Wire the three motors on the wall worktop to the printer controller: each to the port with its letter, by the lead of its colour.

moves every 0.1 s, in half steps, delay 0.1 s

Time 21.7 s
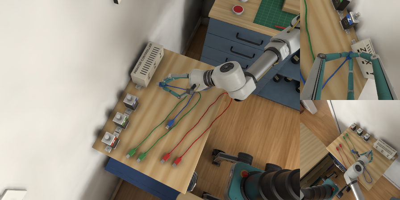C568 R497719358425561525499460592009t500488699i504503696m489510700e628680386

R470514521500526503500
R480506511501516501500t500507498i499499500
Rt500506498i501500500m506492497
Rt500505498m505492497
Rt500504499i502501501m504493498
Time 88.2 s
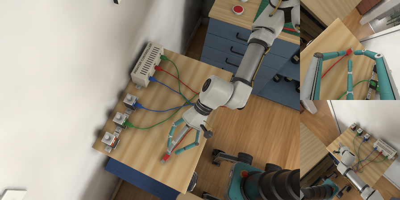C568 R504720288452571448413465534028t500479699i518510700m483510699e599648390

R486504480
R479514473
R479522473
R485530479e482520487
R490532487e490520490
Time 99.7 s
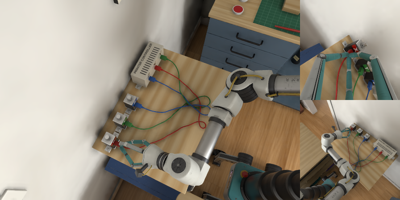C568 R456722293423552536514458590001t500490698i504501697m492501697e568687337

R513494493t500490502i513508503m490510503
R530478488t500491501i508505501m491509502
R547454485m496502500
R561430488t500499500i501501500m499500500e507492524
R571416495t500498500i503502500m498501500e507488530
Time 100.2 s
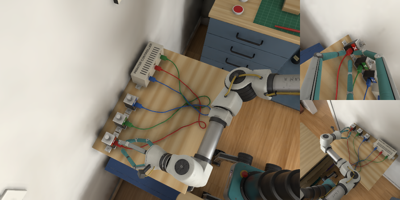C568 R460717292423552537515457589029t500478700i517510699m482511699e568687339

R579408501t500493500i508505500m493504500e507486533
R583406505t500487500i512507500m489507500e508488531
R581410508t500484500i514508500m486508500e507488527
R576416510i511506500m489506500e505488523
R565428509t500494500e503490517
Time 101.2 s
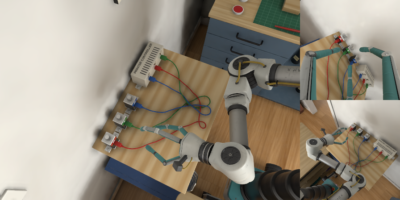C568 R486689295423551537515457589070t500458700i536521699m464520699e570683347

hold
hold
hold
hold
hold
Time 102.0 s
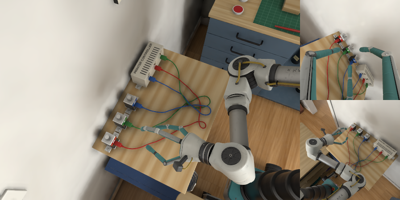C568 R486689295423552537515457589070t500458700i536521699m464520699e570683347

done
